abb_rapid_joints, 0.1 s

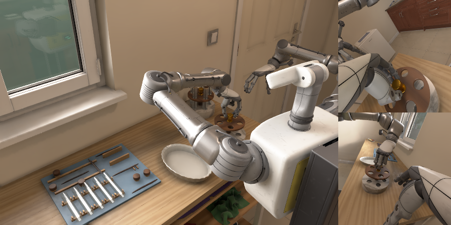R joints 59 85 -49 93 142 -76 -45, 560 -366 1025, -25 28 -93, 35 92 18, 104, tips 9 -10 133, 25 112 135, 6 113 135, -11 113 131. L joints 100 33 -84 106 115 -45 -23, 508 -138 988, 0 1 -100, 29 96 1, 25, tips 15 -28 134, 26 -69 135, 6 -69 135, -11 -47 60. Torso joints 668. Base. Camera -425 741 1799, 73 -42 -54, -50 -86 -1
T_ROB_R: MoveAbsJ [59.5,84.6,-49.4,93.0,142.2,-75.6,-45.3], vmax, fine, tool0;
T_ROB_R: g_MoveTo 103.7;
T_ROB_R: Set_thumb [8.8,-10.0,133.1];
T_ROB_R: Set_index [24.9,112.3,134.9];
T_ROB_R: Set_middle [6.5,112.7,135.3];
T_ROB_R: Set_ring [-11.3,113.1,131.3];
T_ROB_L: MoveAbsJ [99.9,33.2,-83.5,105.7,115.2,-44.6,-22.9], vmax, fine, tool0;
T_ROB_L: g_MoveTo 25.0;
T_ROB_L: Set_thumb [14.8,-27.6,133.8];
T_ROB_L: Set_index [26.5,-69.0,135.4];
T_ROB_L: Set_middle [6.2,-68.6,135.3];
T_ROB_L: Set_ring [-10.7,-47.0,60.2];
Set_torso [667.9];
Set_base [0.0,0.0,0.0];

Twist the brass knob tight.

T_ROB_R: MoveAbsJ [59.3,84.5,-49.4,92.9,142.1,-75.6,-45.5], vmax, fine, tool0;
T_ROB_R: Set_thumb [8.8,-9.9,133.1];
T_ROB_R: Set_index [24.9,112.2,134.9];
T_ROB_R: Set_middle [6.5,112.7,135.4];
T_ROB_R: Set_ring [-11.4,113.0,131.4];
T_ROB_L: MoveAbsJ [109.9,35.1,-97.9,113.8,101.3,-27.2,6.8], vmax, fine, tool0;
T_ROB_L: g_MoveTo 28.9;
T_ROB_L: Set_thumb [14.8,-26.6,133.8];
T_ROB_L: Set_index [25.4,-71.3,134.8];
T_ROB_L: Set_middle [6.2,-71.8,134.7];
Set_torso [669.0];
Set_base [-0.1,0.0,0.0];
